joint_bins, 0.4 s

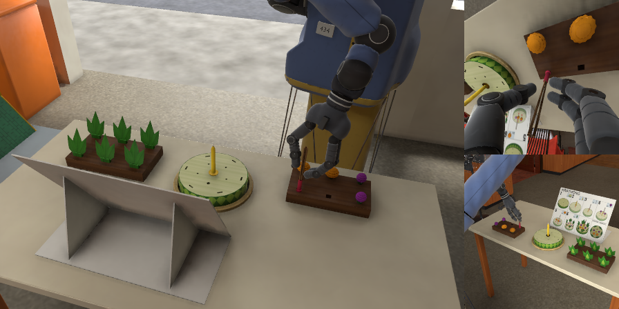R joints 124 -3 -117 110 -71 9 111, 672 116 911, 32 -21 -92, 9 98 -20, 22, tips 0 -21 174, 15 23 176, -15 22 177. Torso joints 565. Base. Camera 1451 359 1542, -69 -41 -60, -52 85 2

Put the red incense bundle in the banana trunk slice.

120 125 122 128 132 119 132 50 128 128 128 128 128 128 128 128 128 128 128 128 128
